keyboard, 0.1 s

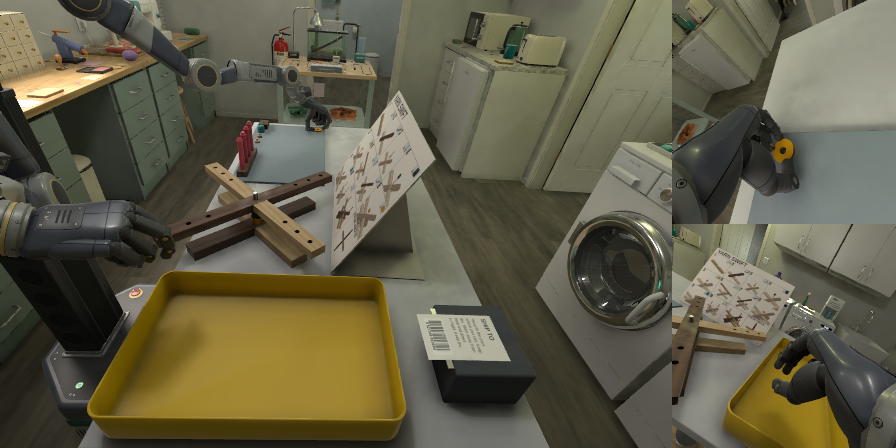R -237 322 358, 38 86 35, 88 -45 15, 12, tips 15 33 124, 24 60 126, 6 60 125, -10 40 66, -21 39 60. L -39 472 1270, 5 100 -7, -85 1 -52, 17, tips 17 -23 106, 17 -66 107, 6 -44 73, -10 -40 65, -21 -39 59. Base. Camera 1276, 4 58 81, 100 -6 0

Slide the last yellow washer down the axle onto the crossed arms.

L> x16 middle 0 0 -1 ring 0 0 -1 little 0 -1 -1
